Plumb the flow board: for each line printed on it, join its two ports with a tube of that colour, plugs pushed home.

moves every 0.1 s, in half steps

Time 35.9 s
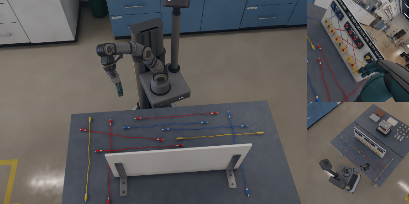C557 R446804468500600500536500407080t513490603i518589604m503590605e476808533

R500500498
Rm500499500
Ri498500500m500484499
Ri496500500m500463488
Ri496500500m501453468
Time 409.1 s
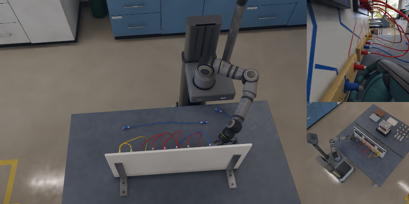C557 R573876395496568426400501506012t514522591i515556591m505536558e631830500

Rt501495500i499506500m500501508
Rt500499499i500501500m499501507
R498498500m499501506
R496488508t500501500
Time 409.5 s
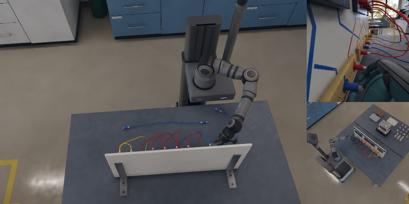C557 R574875395496568427400501506016t514519590i514559591m505536564e632830500

R495474522
R494452542m500502502
R494436556m501500500
R496446548m500500499
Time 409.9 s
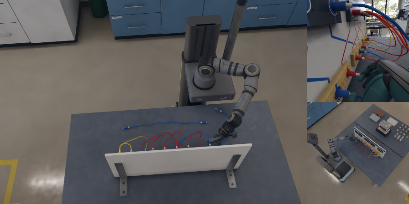C557 R573868402497567426400501505016t514520591i514559591m505537566e633825505

Rm500500498
Rm500500496
Rm500500498
Rm500499498
R498500500
R500496500
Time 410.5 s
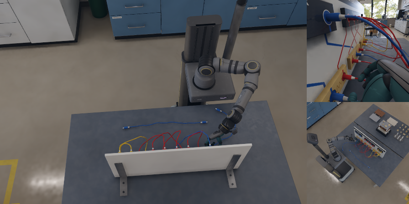C557 R573866404496568426400501506015t514520591i514559591m505537563e634822509

R516482501
R536460502
R562436503
R576420507
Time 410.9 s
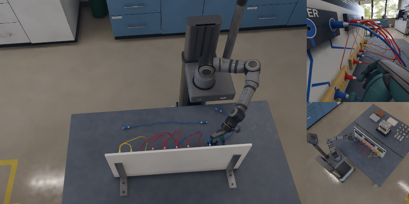C557 R577861404496568426400501506015t514520591i514559591m505536562e635822511

R582416507
R576422507
R552444504
hold
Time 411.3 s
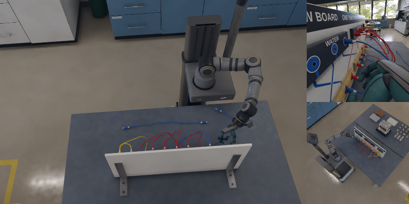C557 R590849405496568426400501506015t514520591i514559591m505536562e636821516

R510488500
hold
hold
hold
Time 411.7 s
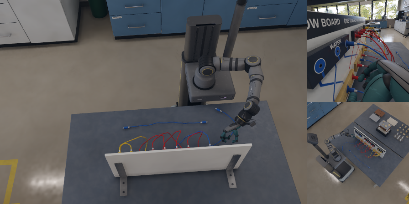C557 R591847405496568426400501506015t514520591i514559591m505536562e636821517

hold
hold
hold
R496500498
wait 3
B499500500
B490500500
R498500500 B476500499
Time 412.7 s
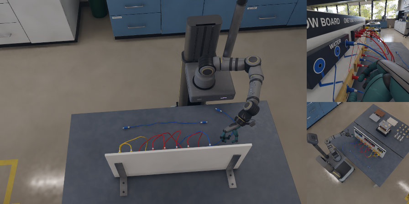C557 R591848406496568427400501506015t514520591i514559591m505536562e636821518

B465500499
B465499499
B475499499
B490503499
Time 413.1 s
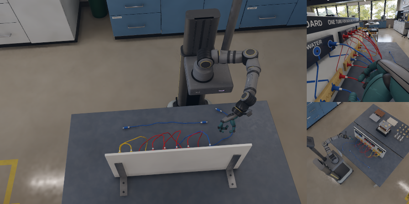C557 R589847421496567426400501506015t514520591i514559591m505536562e634821531

B499512500
B500526500
B498540500
B497551500
